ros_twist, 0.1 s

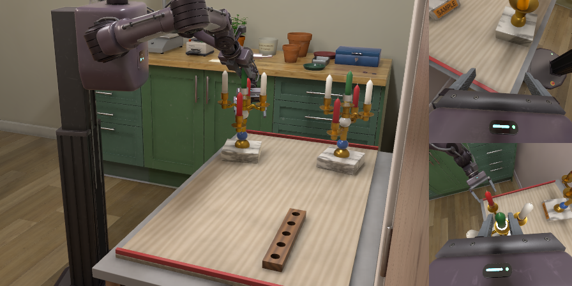R 478 139 340, 32 63 -70, 89 -45 0, 33. L 503 381 107, 10 -68 -72, -99 -14 -1, 110. Base. Camera 537 -1679 729, -8 94 -34, 100 9 1

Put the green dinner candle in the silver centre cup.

right_twist: {linear: {x: -0.023, y: -0.044, z: 0.011}, angular: {x: 0.00, y: 0.00, z: 0.00}}
right_gripper: {position: 0.033}
left_twist: {linear: {x: 0.000, y: 0.000, z: 0.000}, angular: {x: 0.00, y: 0.00, z: 0.00}}
left_gripper: {position: 0.110}
cmd_vel: {linear: {x: 0.000, y: 0.000}, angular: {z: 0.00}}
